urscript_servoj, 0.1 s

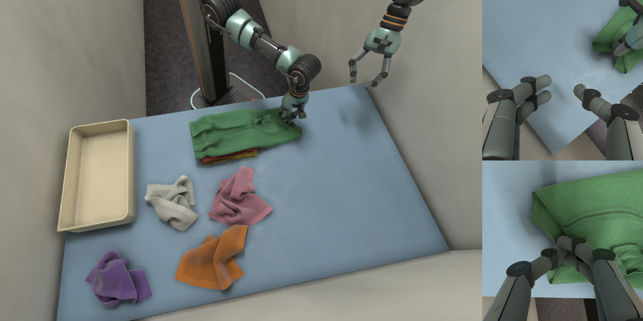R joints 25 -4 62 -3 -86 125, 549 -201 37, 1 1 -100, -55 -83 -1, 0, tips 0 -3 145, 12 2 147, -12 6 146. L joints 56 -19 31 12 -74 21, 678 -53 207, 14 -42 -90, -98 -17 -8, 29, tips 0 23 145, 12 -22 147, -12 -22 147. Torso joints 811. Base. Camera 743 -688 760, -27 30 -92, 74 67 0
servoj([0.4322, -0.0699, 1.0779, -0.0557, -1.5011, 2.1863]) # right
rq_move(255) # right
set_thumb([0.000, -0.003, 0.145]) # right
set_index([0.012, 0.002, 0.147]) # right
set_middle([-0.012, 0.006, 0.146]) # right
servoj([0.9781, -0.3235, 0.5493, 0.2094, -1.2955, 0.3729]) # left
rq_move(197) # left
set_thumb([0.000, 0.023, 0.145]) # left
set_index([0.012, -0.022, 0.147]) # left
set_middle([-0.012, -0.022, 0.147]) # left
set_torso([0.811])
set_base([0.000, 0.000, 0.0000])

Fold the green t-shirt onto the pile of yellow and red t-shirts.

servoj([0.3871, -0.0494, 1.2100, 0.0057, -1.5549, 2.1714]) # right
rq_move(254) # right
set_thumb([0.000, 0.025, 0.125]) # right
set_index([0.012, -0.022, 0.132]) # right
set_middle([-0.012, -0.017, 0.133]) # right
servoj([0.9796, -0.3232, 0.5453, 0.2100, -1.2932, 0.3726]) # left
rq_move(198) # left
set_index([0.012, -0.023, 0.147]) # left
set_middle([-0.012, -0.023, 0.147]) # left
set_base([0.000, 0.000, 0.0002])
